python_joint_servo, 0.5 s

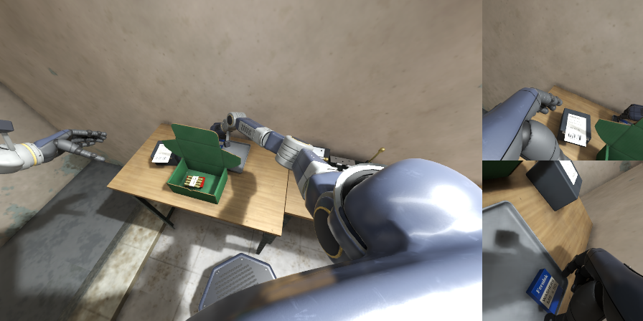R joints 20 61 -67 32 77 -39 -63, 721 -194 43, 28 -20 -94, 59 81 0, 40, tips 15 9 124, 15 84 125, 6 43 74, -10 40 66, -22 39 59. L joints 54 65 -60 72 92 -63 19, 619 229 293, -1 -75 -67, -100 0 0, 96, tips 15 12 123, 21 -106 124, 4 -106 125, -13 -107 122, -28 -104 102. Torso joints 653. Base. Camera 102 -31 686, 54 -26 -80, -43 -90 0
right.servo_j([0.354, 1.070, -1.165, 0.553, 1.342, -0.680, -1.100])
right.gripper.move(0.040)
right.move_thumb(0.015, 0.009, 0.124)
right.move_index(0.015, 0.084, 0.125)
right.move_middle(0.006, 0.043, 0.074)
right.move_ring(-0.010, 0.040, 0.066)
right.move_little(-0.022, 0.039, 0.059)
left.servo_j([0.943, 1.141, -1.040, 1.259, 1.614, -1.095, 0.336])
left.gripper.move(0.096)
left.move_thumb(0.015, 0.012, 0.123)
left.move_index(0.021, -0.106, 0.124)
left.move_middle(0.004, -0.106, 0.125)
left.move_ring(-0.013, -0.107, 0.122)
left.move_little(-0.028, -0.104, 0.102)
torso.move(0.653)
base.move(0.000, 0.000, 0.000)

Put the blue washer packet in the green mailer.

right.servo_j([0.298, 1.044, -1.140, 0.469, 1.347, -0.613, -1.107])
right.gripper.move(0.039)
right.move_ring(-0.010, 0.041, 0.066)
right.move_little(-0.021, 0.039, 0.060)
left.servo_j([0.943, 1.141, -1.041, 1.260, 1.613, -1.095, 0.337])
